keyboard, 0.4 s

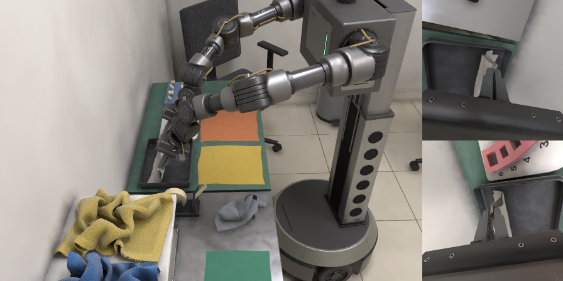R -226 1003 1304, -51 86 0, 86 51 0, 8. L -227 1003 1110, -51 86 1, -86 -51 1, 2. Base. Camera 1096, -3 63 78, 100 5 0

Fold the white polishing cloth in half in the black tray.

R> d32 f30 j2 x8 L> d32 f29 s1 j2 x2
